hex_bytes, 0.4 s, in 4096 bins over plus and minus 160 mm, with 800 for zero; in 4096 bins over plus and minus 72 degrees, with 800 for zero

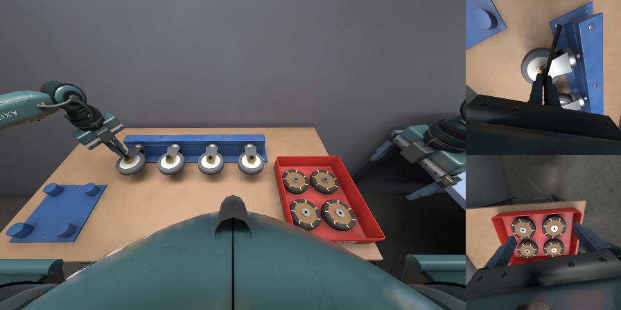R 419 342 221, 0 100 1, 16 1 -99, 109. L -388 402 356, 8 100 3, 58 -7 82, 5. Base. Head 0 50. Camera 547, 0 76 64, 100 0 0

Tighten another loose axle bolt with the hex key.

8008008008008008000297EC81882483F83C82CFF0800800800800800
